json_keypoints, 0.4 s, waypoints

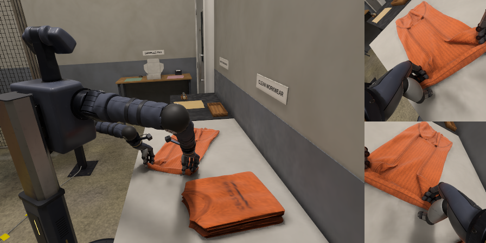R 370 -414 853, -19 13 -97, 98 13 -17, 32, tips 15 22 125, 21 70 126, 4 69 125, -14 71 123, -28 72 111. L 338 -204 853, -16 -17 -97, -98 -9 18, 32, tips 15 -23 124, 21 -70 126, 4 -71 126, -13 -70 122, -28 -72 110. Base. Camera -488 -918 1499, 80 48 -36, 49 -87 -5
{"right": {"points": [392.4, -430.2, 969.9, 344.3, -417.4, 857.7, 395.1, -410.7, 848.7], "thumb": [14.7, 22.4, 124.7], "index": [20.8, 69.6, 126.1], "middle": [4.2, 69.1, 125.4], "ring": [-13.5, 71.3, 122.9], "little": [-28.5, 72.5, 110.5]}, "left": {"points": [356.9, -184.2, 970.2, 312.2, -206.6, 858.0, 363.4, -201.9, 848.8], "thumb": [15.0, -23.2, 124.3], "index": [20.9, -69.6, 125.8], "middle": [3.8, -71.1, 126.0], "ring": [-13.4, -70.0, 122.2], "little": [-28.5, -72.1, 110.1]}, "base": [0.0, 0.0, 0.000]}

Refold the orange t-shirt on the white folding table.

{"right": {"points": [386.3, -431.4, 970.8, 333.8, -419.5, 859.3, 392.9, -412.1, 848.7], "thumb": [14.8, 18.9, 124.5], "index": [20.7, 74.4, 125.3], "middle": [4.2, 74.3, 125.6], "ring": [-12.5, 75.2, 121.8], "little": [-27.5, 77.0, 109.0]}, "left": {"points": [350.4, -185.1, 970.7, 301.8, -208.5, 859.3, 361.5, -203.0, 848.7], "thumb": [15.2, -18.6, 124.2], "index": [21.0, -74.2, 125.4], "middle": [4.0, -74.0, 125.4], "ring": [-12.6, -74.4, 121.3], "little": [-27.0, -76.7, 109.5]}}
